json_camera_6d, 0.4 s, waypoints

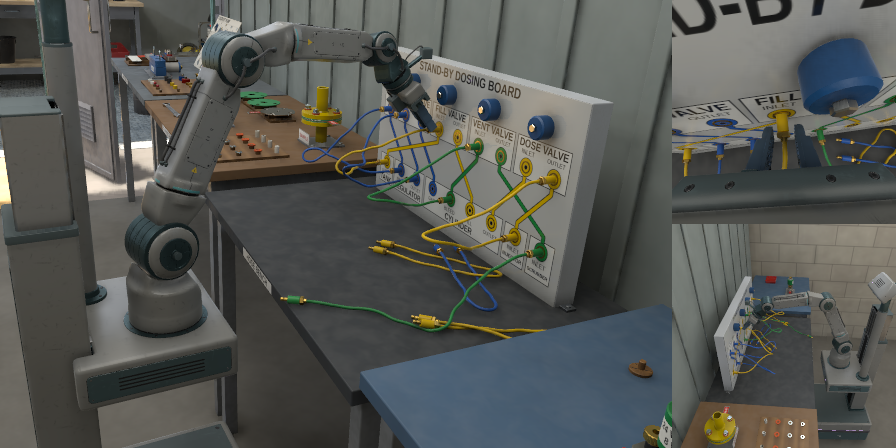R 217 -237 1540, 56 66 50, 34 37 -86, 25. Base. Camera 604, 4 -93 -37
{"arm": {"position": [0.217, -0.237, 1.540], "rotation": [0.752, -0.659, 0.021, 0.345, 0.366, -0.864], "gripper": 0.025}, "base": [0.000, 0.000, 0.000]}

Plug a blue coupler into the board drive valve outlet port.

{"arm": {"position": [0.207, -0.246, 1.471], "rotation": [0.656, -0.730, 0.191, 0.585, 0.332, -0.740], "gripper": 0.025}, "base": [0.000, 0.000, 0.000]}
